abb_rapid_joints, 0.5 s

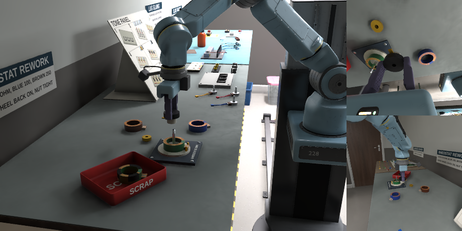R joints 79 41 41 86 -50 76 -140, 391 -457 79, 0 -1 -100, -100 6 0, 41. Torso joints 430. Camera 1278 -254 405, -91 -21 -35, -22 98 -2
MoveAbsJ [78.8,40.8,41.1,85.5,-50.0,75.6,-139.5], vmax, fine, tool0;
g_MoveTo 41.1;
Set_torso [430.0];

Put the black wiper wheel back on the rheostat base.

MoveAbsJ [68.7,43.8,40.8,74.9,-53.3,84.5,-137.7], vmax, fine, tool0;
g_MoveTo 31.4;
